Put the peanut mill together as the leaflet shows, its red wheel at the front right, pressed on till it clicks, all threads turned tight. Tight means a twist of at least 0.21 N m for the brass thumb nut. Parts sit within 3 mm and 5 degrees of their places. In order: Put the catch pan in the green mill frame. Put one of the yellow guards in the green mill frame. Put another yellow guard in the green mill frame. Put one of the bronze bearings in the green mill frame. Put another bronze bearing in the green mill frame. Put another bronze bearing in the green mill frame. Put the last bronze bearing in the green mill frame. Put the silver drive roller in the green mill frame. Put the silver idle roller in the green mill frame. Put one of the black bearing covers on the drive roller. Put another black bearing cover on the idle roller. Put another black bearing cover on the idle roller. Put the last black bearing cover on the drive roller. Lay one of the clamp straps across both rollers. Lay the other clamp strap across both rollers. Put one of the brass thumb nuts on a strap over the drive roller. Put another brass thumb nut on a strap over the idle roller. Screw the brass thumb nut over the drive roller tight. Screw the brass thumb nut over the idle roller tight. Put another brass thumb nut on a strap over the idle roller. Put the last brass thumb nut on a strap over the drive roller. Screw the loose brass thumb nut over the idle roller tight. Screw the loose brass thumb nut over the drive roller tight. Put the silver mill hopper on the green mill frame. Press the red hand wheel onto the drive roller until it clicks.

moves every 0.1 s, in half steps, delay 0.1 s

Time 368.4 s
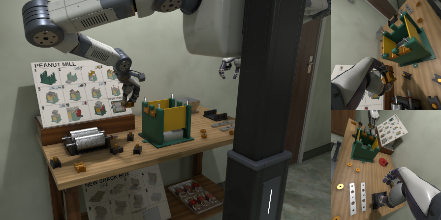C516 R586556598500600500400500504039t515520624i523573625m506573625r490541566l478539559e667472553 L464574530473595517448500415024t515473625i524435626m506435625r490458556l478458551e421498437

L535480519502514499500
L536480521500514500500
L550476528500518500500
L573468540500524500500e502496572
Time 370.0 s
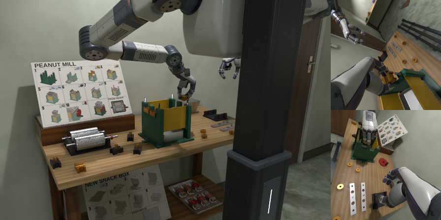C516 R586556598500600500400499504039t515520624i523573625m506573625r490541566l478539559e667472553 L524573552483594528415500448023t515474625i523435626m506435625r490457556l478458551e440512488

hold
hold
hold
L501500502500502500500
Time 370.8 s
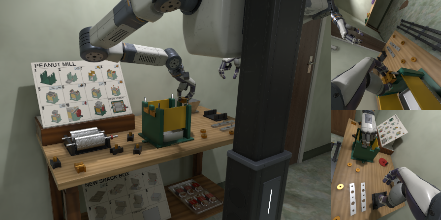C516 R586556598500600500400500504039t515520624i523573625m506573625r490541566l478539559e667472553 L524576552483594529414500449023t515474625i523435626m506435625r490457556l478458551e440514487

L500524500
L498534501
L501536502e508512499
L500534500
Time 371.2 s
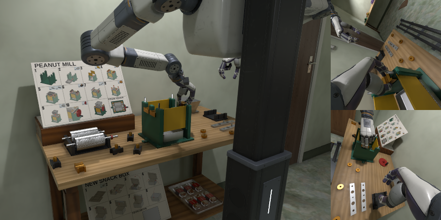C516 R586556598500600500400499504039t515520624i523573625m506573625r490541566l478539559e667472553 L524583552483594529414500449023t515474625i523435626m506435625r490457556l478458551e442517486

L500524500
L500514500
hold
hold
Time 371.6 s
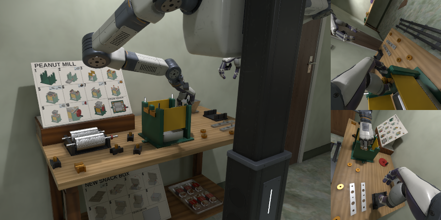C516 R586556598500600500400499504039t515520624i523573625m506573625r490541566l478539559e667472553 L524586552483594529414500449023t515474625i523435626m506435625r490457556l478458551e443518486

Lt501479494i499509497m500510496
Lt500493499i500503500m500504499
Lt500501500i500499500m500499500
L500498500t500503500i500497500m500497500
L500488500t500504500i500495500m500495500
L500474500t500506500i500492500m500492500r500501502l501502502
L500458500t500504500i500494500m500494500r500502506l500501503
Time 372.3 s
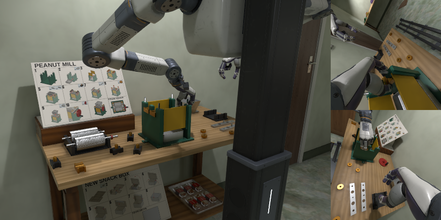C516 R586556598499600500400499504039t515520624i523573625m506573625r490541566l478539559e667472553 L524585552483594529414500449030t515477625i524432626m506432625r490457556l478458551e443518486

L499450498t500501500m500497500r500500505l501502506
L500452500i500500499r500501503l500500504
L500464500r500500502l500500502
L500480500r500500502l500500502
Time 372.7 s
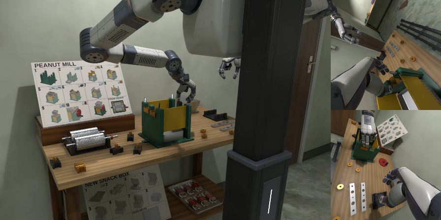C516 R586556598499600500400499504039t515520624i523573625m506573625r490541566l478539559e667472553 L524575552483594529414500449039t515480625i524427625m506427625r490459562l478460557e440513488

Lr500500502
Lr500500502
Lr500500502l501500501
Lr500500502
R500502500 L500502500
Re499498503 Lr500501501l500501501e503492501
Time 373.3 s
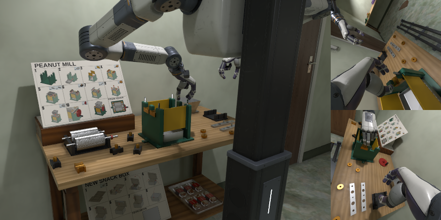C516 R586556598500600500400499504039t515520624i523573625m506573625r490541566l478539559e667472553 L524574552483594529414500449038t515480625i524427625m506427625r490459565l479460559e440513488

Re497494503 Le504488500
Re497490503 Le507484497
Re496490506 L500502500e508484494
Re496486506 Le510482493
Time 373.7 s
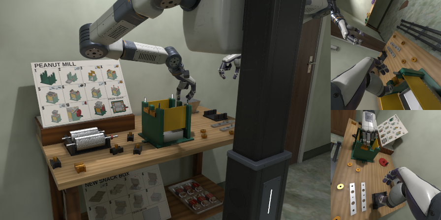C516 R586556598500600500400500504039t515520624i523573625m506573625r490541566l478539559e666470554 L524574552483594529414500449038t515480625i524427625m506427625r490460566l479461560e441510487

Re496486506 Le510482493
Re495488504 Le508484494
R500500500e497490503 L500500500e507486497
R500498500e498492501 Le505490498
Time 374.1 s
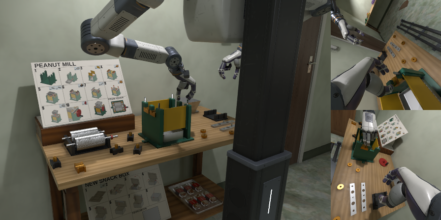C516 R586556598500600500400500504039t515520624i523573625m506573625r490541566l478539559e665468555 L524574552483594529414500449038t515480625i524427625m506427625r490460566l479461560e443506486

hold
hold
hold
hold
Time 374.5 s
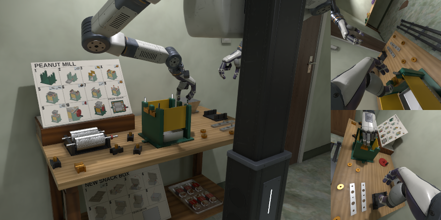C516 R586556598499600500400499504039t515520624i523573625m506573625r490541566l478539559e665467555 L524574552483594529414500449038t515480625i524427625m506427625r490460566l479461560e443506486

L484488498t500502500i500497501m500498500
L465476496
L440460494i500498500m500498500
L421450490497498499500
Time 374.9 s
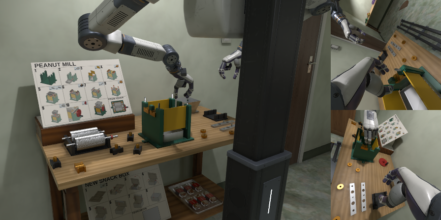C516 R586556598499600500400499504039t515520624i523573625m506573625r490541566l478539559e665467555 L518570551483594529414500449042t515482625i524424626m506425625r490460566l479461560e438501483

L398438487
L386436486
L375444491
L375462495497500499500
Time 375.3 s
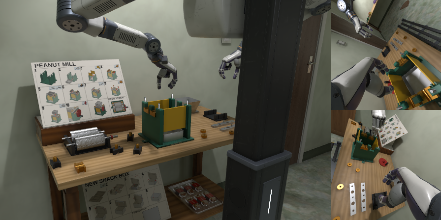C516 R586556598499600500400499504039t515520624i523573625m506573625r490541566l478539559e665467555 L496558549483594528414500448043t515482625i524424625m506424625r490460566l479461560e425484473

L387488503
L409510508
L436522509e495470498
L458522508e501486506
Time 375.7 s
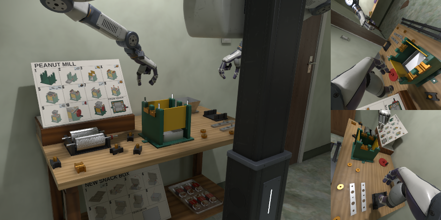C516 R586556598499600500400499504039t515520624i523573625m506573625r490541566l478539559e665467555 L479557549484595527414500448043t515482625i524424625m506424625r490460566l479461560e421474468

L472522506e501494508
L474526501e501502502
L461538491
L444554477500498500500e497524473
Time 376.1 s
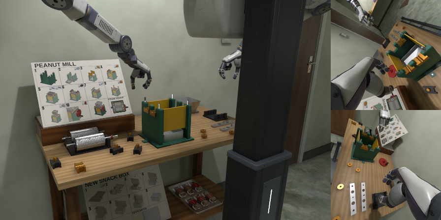C516 R586556598499600500400499504039t515520624i523573625m506573625r490541566l478539559e665467555 L471563550484595527414500448043t515482625i524424625m506424625r490460566l479461560e421472468

L433568449e492538444
L430574422
L432568399500500500500
L441562388
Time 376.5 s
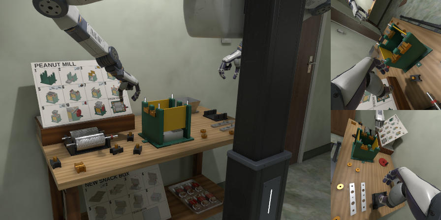C516 R586556598499600500400499504039t515520624i523573625m506573625r490541566l478539559e665467555 L459576539484595527415500447043t515482625i524424625m506424625r490460566l479461560e420478459

L448558381
L450556380
L448556381
L448556381
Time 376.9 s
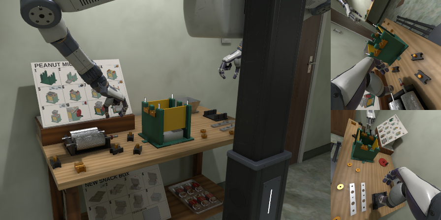C516 R586556598499600500400499504039t515520624i523573625m506573625r490541566l478539559e665467555 L448587515484595527415500447043t515482625i524424625m506424625r490460566l479461560e421486436

L451556382e522510422
L449556378498500501500
L451554382
L452554384e531518442
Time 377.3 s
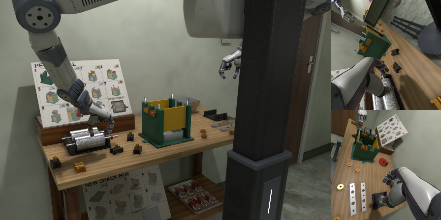C516 R586556598499600500400499504039t515520624i523573625m506573625r490541566l478539559e665467555 L437599489484595526415500447043t515482625i524424625m506424625r490460566l479461560e427489416

L456550393e533526448
L462542407e531526457
L472534429e525524469
L480524450e520518480
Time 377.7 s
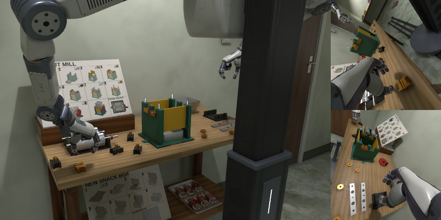C516 R586556598499600500400499504039t515520624i523573625m506573625r490541566l478539559e665467555 L429608470484595526415500447043t515482625i524424625m506424625r490460566l479461560e433494407

L489514472e511512491
hold
hold
hold
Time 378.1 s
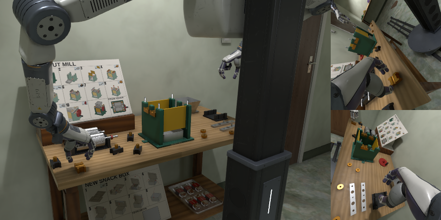C516 R586556598499600500400499504039t515520624i523573625m506573625r490541566l478539559e665467555 L427610466484595526415500447043t515482625i524424625m506424625r490460566l479461560e434495406

hold
L500516504
L499534507e519540507
L501544506e526554508
L500542500e527546506
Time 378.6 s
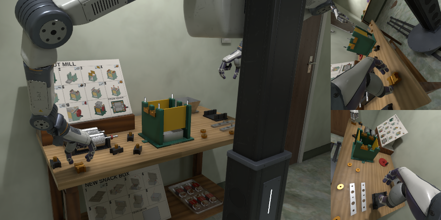C516 R586556598500600500400499504039t515520624i523573625m506573625r490541566l478539559e665467555 L427613467484595526415500447043t515482625i524424625m506424625r490460566l479461560e435499406

L502526499e516530506
L502512499500500500500
hold
L500500500t500493499i500505500m500505500
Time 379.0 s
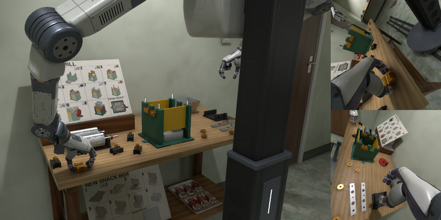C516 R586556598500600500400499504039t515520624i523573625m506573625r490541566l478539559e665467555 L427618467484595526415500447043t515482625i524424625m506424625r490460566l479461560e439505407

hold
Lm500505500
Lt500496500i500504500m500505500
Li500504500m500505500
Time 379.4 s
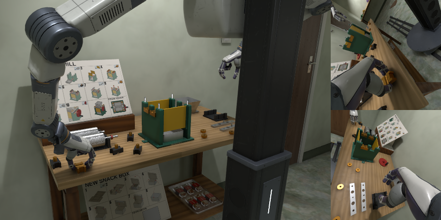C516 R586556598500600500400499504039t515520624i523573625m506573625r490541566l478539559e665467555 L427619467484595526415500447031t515476624i524429625m506430625r490460566l479461560e439505407

Lt500502500i500504500m500505500
Li500504500m500505500
Li500504500m500500499
Li500505500
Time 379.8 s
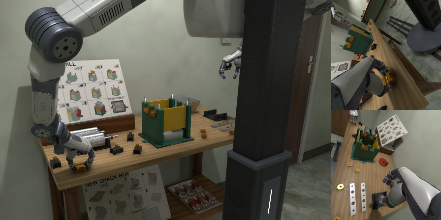C516 R586556598499600500400499504039t515520624i523573625m506573625r490541566l478539559e665467555 L427618467484595526415500447028t515477624i524433625m506434626r490460566l479461560e439505407

Li500502500m500498500
Lt500490499i499504499m500506499r500500499l500500499
Lt501480495i499507497m500511497r500500497l501500497
L500498500t502474492i498511496m499514495
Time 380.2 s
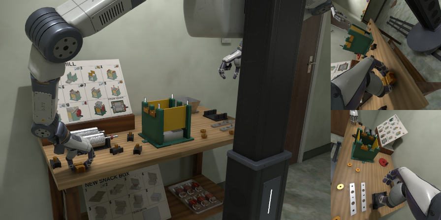C516 R586556598499600500400499504039t515520624i523573625m506573625r490541566l478539559e665467555 L427618467484595526415500447027t515477624i524436626m506434625r490460566l478461560e439505407

L500484500i498512496m499512495r500500497l501499497
L500470500t502475492i498513496m499513495r500500497l501499497e498480481
L500460500
L500460500r500500497l500500498
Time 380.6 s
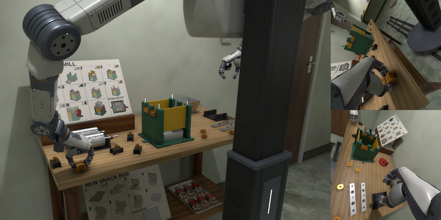C516 R586556598500600500400500504039t515520624i523573625m506573625r490541566l478539559e665467555 L427616467484595526415500447024t515475624i523436625m506436625r490460562l479460556e439503406

L498472501r500499497l500500498
hold
Lr500499498l500499498
hold
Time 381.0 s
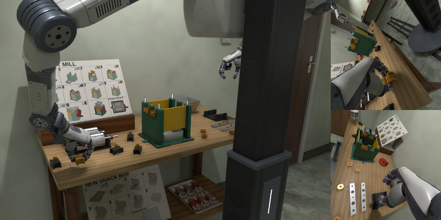C516 R586556598499600500400499504039t515520624i523573625m506573625r490541566l478539559e665467555 L427610467484595526415500447024t515475624i523436625m506436625r490459559l479460553e437499403

hold
L509490511r500499499l500499499
L522480525
L537464547
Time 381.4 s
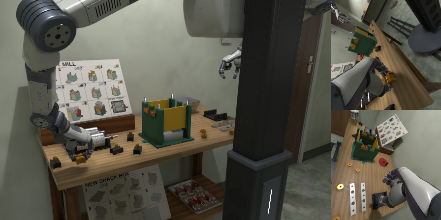C516 R586556598500600500400500504039t515520624i523573625m506573625r490541566l478539559e665467555 L428610468484595526415500447024t515475624i523436625m506436625r490459557l478459552e437499403

L550454563r499499499
L563444581
L573436590
L576434595
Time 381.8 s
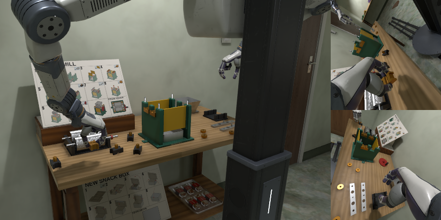C516 R586556598500600500400500504039t515520624i523573625m506573625r490541566l478539559e665467555 L441599484484595526415500447024t515475624i523436625m506436625r490458556l478459551e433493406

L579434598502500499500e474492540
L581438597
L584440598
L584442598
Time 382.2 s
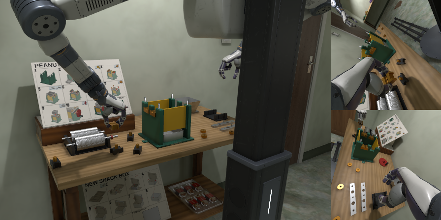C516 R586556598500600500400500504039t515520624i523573625m506573625r490541566l478539559e665467555 L457586503484595527415500448024t515475624i523436625m506436625r490458556l478459551e429494414

L584444598
L583446596
L586448597502500499500
L586452597
